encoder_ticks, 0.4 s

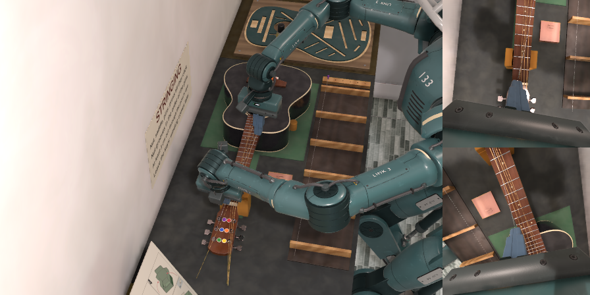R joints 93 16 -106 77 -83 74 160, 518 -47 832, 1 3 -100, 99 -16 1, 0. L joints 84 41 -98 70 111 -69 -75, 553 208 813, -3 -38 -93, -99 14 -2, 0. Torso joints 324. Base. Camera 284 1338 2086, 17 -71 -69, -98 -22 -2
3110,2230,839,2930,1102,2889,3863,0,3007,2510,932,2849,3315,1263,1200,0,324,0,0,2048

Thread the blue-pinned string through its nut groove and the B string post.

3108,2217,841,2919,1103,2890,3864,0,3002,2515,935,2841,3315,1261,1188,0,324,0,0,2048
